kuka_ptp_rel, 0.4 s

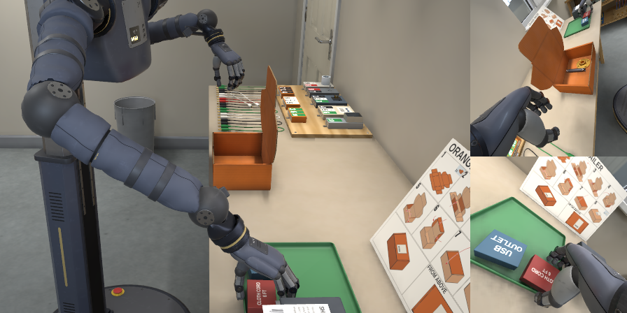R joints 42 66 -72 75 81 -22 -4, 542 -461 869, 0 0 -100, 98 19 0, 69, tips 15 5 124, 21 88 126, 4 89 125, -13 89 122, -27 89 109. L joints -49 38 50 138 78 -73 -30, 271 375 1037, 0 1 -100, -85 53 0, 38, tips 15 -20 124, 21 -74 125, 4 -74 125, -13 -74 122, -27 -76 109. Torso joints 834. Base. Camera 642 -1271 1505, -18 90 -40, 98 21 3

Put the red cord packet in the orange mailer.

R: GRIP(58.8)
R: SET_thumb({thumb_x -0.1, thumb_y 4.9, thumb_z 0.0})
R: SET_index({index_x 0.0, index_y -3.2, index_z 0.0})
R: SET_middle({middle_x 0.0, middle_y -5.1, middle_z 0.0})
R: SET_ring({ring_x -0.1, ring_y -4.6, ring_z -0.4})
R: SET_little({little_x -0.8, little_y -4.7, little_z 0.2})
L: GRIP(37.8)
